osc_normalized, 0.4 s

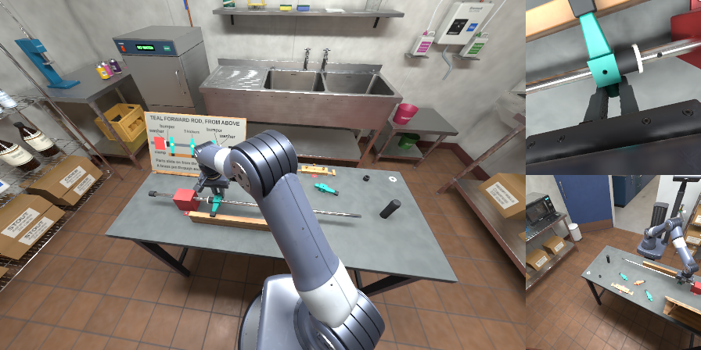R 423 406 916, -4 -2 -100, -3 100 -2, 18. Base. Head 8 48. Camera 19 164 1526, 66 9 -74, 14 -99 0

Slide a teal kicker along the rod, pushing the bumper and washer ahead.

[0.001, 0.018, 0.000, 0.000, 0.000, 0.000, 1.00, 0.000, 0.000, 0.000, 0.000, 0.000]
